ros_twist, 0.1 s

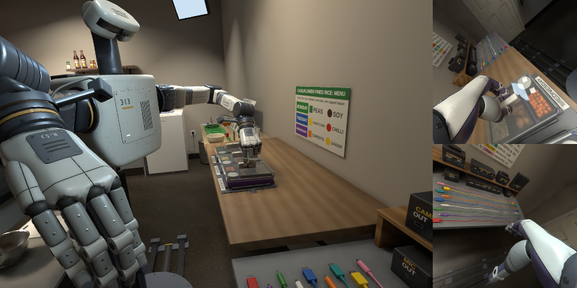R 441 -420 231, 0 0 -100, 98 -18 0, 96, tips 15 -12 123, 21 106 124, 4 106 125, -13 107 122, -28 104 102. L 414 245 80, 1 -2 -100, -47 88 -2, 11, tips 15 -34 125, 24 -61 125, 6 -60 125, -10 -43 56, -22 -42 51. Base. Camera 655 -561 400, -40 88 -27, 92 40 -7

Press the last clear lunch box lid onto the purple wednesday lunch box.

right_twist: {linear: {x: 0.000, y: 0.000, z: 0.000}, angular: {x: 0.00, y: 0.00, z: 0.00}}
right_gripper: {position: 0.096}
right_thumb: {thumb_x: 0.000, thumb_y: 0.000, thumb_z: 0.000}
right_index: {index_x: 0.000, index_y: 0.000, index_z: 0.000}
right_middle: {middle_x: 0.000, middle_y: 0.000, middle_z: 0.000}
right_ring: {ring_x: 0.000, ring_y: 0.000, ring_z: 0.000}
right_little: {little_x: 0.000, little_y: 0.000, little_z: 0.000}
left_twist: {linear: {x: 0.002, y: 0.003, z: -0.005}, angular: {x: 0.00, y: 0.00, z: 0.00}}
left_gripper: {position: 0.000}
left_thumb: {thumb_x: 0.000, thumb_y: 0.000, thumb_z: 0.000}
left_index: {index_x: 0.000, index_y: 0.000, index_z: 0.000}
left_middle: {middle_x: 0.000, middle_y: 0.000, middle_z: 0.000}
left_ring: {ring_x: 0.000, ring_y: 0.000, ring_z: 0.000}
left_little: {little_x: 0.000, little_y: 0.000, little_z: 0.000}
cmd_vel: {linear: {x: 0.000, y: 0.000}, angular: {z: 0.00}}
